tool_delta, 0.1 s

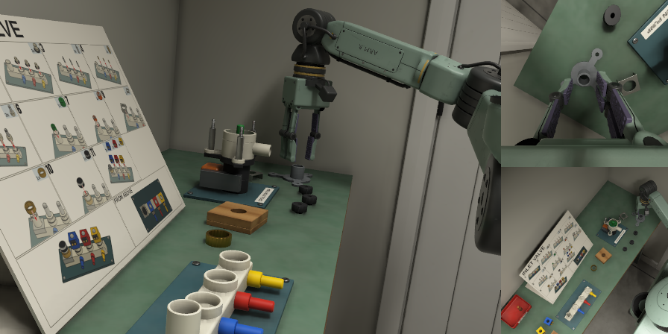R 121 200 1105, 0 100 0, -89 0 -46, 40. Base. Camera 261, 2 21 98, 99 -10 0

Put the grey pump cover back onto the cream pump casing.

R500500512 B500500500
